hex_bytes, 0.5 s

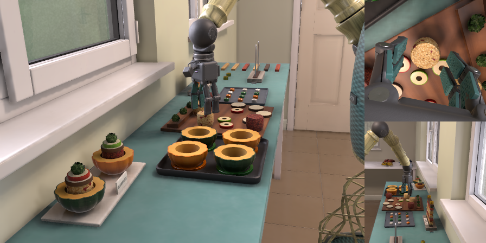R 60 351 1188, 1 100 0, -47 1 88, 68. Camera 431, -1 32 95, 100 4 0

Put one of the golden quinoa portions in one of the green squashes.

8028008C37F381580164C
